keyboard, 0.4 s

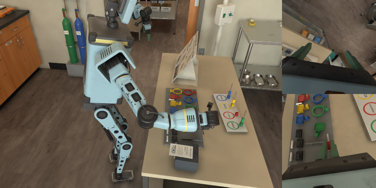R 333 924 936, 1 77 63, 100 0 -2, 12. L 38 746 1772, 4 97 23, -26 -22 94, 110. Base. Camera 992, -1 60 80, 100 1 0

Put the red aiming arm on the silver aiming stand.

R> d56 r16 w26 k21 q22 l4 x12
